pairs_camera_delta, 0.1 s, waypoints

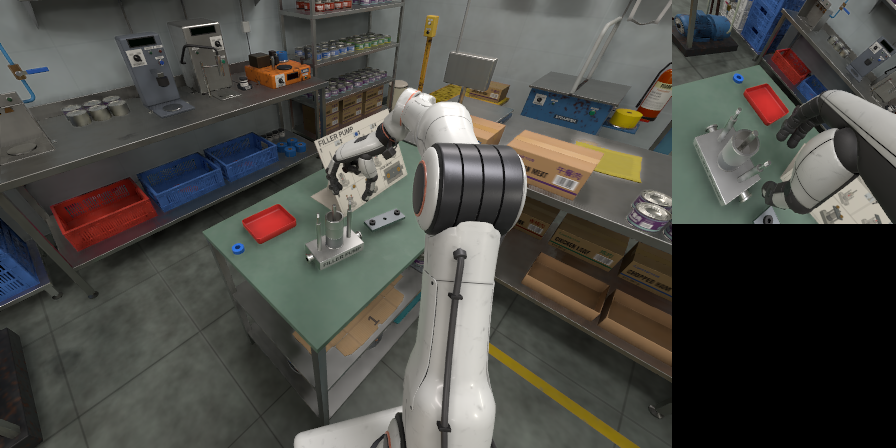R 46 -98 879, -1 73 68, -90 -30 31, 68, tips 22 22 176, 33 111 178, 9 111 178, -14 57 94, -31 56 84. Base. Head -13 42. Camera 744, 0 -74 -67

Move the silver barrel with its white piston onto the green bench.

position x=-44 y=+6 z=-38 rotation rx=-0.6 ry=-7.4 rz=-6.0 grip=+1 thumb thumb_x=+0 thumb_y=+0 thumb_z=+0 index index_x=+1 index_y=-1 index_z=+0 middle middle_x=+0 middle_y=-1 middle_z=+0 ring ring_x=+0 ring_y=+0 ring_z=-1 little little_x=+0 little_y=+0 little_z=+0 | base forward=+0 left=+0 turn_left=+0.0 | head pan=-0.8 tilt=+0.0
